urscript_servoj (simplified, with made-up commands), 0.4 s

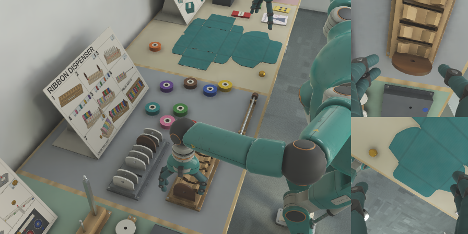R joints 120 114 -79 120 111 -96 89, 379 -401 983, 0 0 -100, 57 -82 -1, 126, tips 0 -75 146, 12 74 147, -12 74 147. L joints 111 102 -94 100 102 -76 26, 469 458 856, 0 0 -100, -100 -9 0, 91, tips 0 54 146, 12 -54 147, -12 -54 147. Torso joints 383. Base. Camera 284 1079 1750, 23 -69 -68, -95 -31 -1
right: servoj([2.0915, 1.9918, -1.3705, 2.0921, 1.9394, -1.6690, 1.5489])
right: rq_move(0)
right: set_thumb([0.000, -0.075, 0.146])
right: set_index([0.012, 0.074, 0.147])
right: set_middle([-0.012, 0.074, 0.147])
left: servoj([1.9294, 1.7740, -1.6412, 1.7537, 1.7855, -1.3198, 0.4588])
left: rq_move(70)
left: set_thumb([0.000, 0.054, 0.146])
left: set_index([0.012, -0.054, 0.147])
left: set_middle([-0.012, -0.054, 0.147])
set_torso([0.383])
set_base([0.000, 0.000, 0.0000])

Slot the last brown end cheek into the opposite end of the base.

right: servoj([2.0895, 1.9909, -1.3727, 2.0925, 1.9381, -1.6663, 1.5490])
left: servoj([2.0641, 1.5855, -1.6686, 1.6015, 1.8270, -1.4097, 0.5078])
left: set_index([0.012, -0.055, 0.147])
left: set_middle([-0.012, -0.055, 0.147])
set_base([0.000, 0.000, -0.0001])
